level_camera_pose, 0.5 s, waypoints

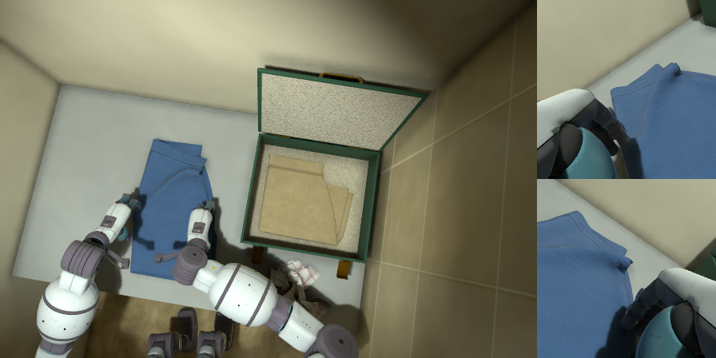R -221 1292 48, 0 100 2, 16 -2 99, 59, tips 22 21 154, 30 99 156, 6 101 156. L -444 1232 57, 1 100 0, -16 0 -99, 69, tips 21 -13 153, 30 -103 155, 6 -103 155. Base. Camera 1330, 0 99 15, 100 0 0
R445823262500600502516498599059t500500500i500500500m500500500 L389808264501600500484500401069t500500500i500500500m500500500 B500500500

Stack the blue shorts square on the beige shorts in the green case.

R444822262500600502515498599071t499491499i500504499m500501499 L391817268500600502482502402070
